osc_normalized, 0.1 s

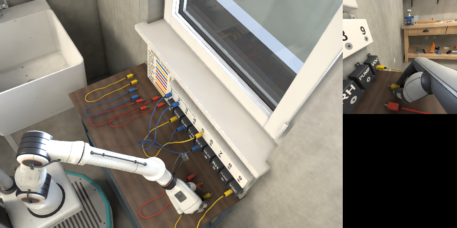R 632 -421 19, 61 -8 -78, -13 -99 0, 0, tips 24 51 177, 23 81 178, 9 62 99, -14 57 88, -30 57 79. Base. Camera 226 -631 1248, 35 43 -83, 83 -56 7

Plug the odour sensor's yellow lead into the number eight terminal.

[0.000, 0.000, 0.000, 0.000, 0.000, 0.000, 1.00, 0.000, 0.000, 0.000, 0.000, 0.000, 0.000, 0.000, 0.001, -0.007, 0.000, 0.003, -0.008, -0.002, 0.003, -0.009, 0.000, 0.000, 0.000]
